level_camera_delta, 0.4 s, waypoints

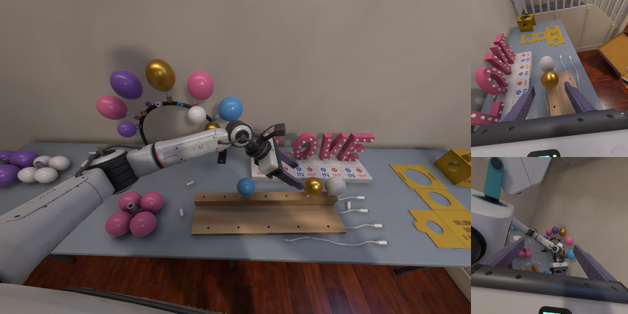R 234 88 55, -84 7 54, 50 -25 83, 128. L 205 413 327, 77 64 -2, -3 0 -100, 78. Base. Head 9 45. Camera 598, 0 71 71, 100 0 0

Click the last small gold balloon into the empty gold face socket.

L579566498500500500500 B500500500
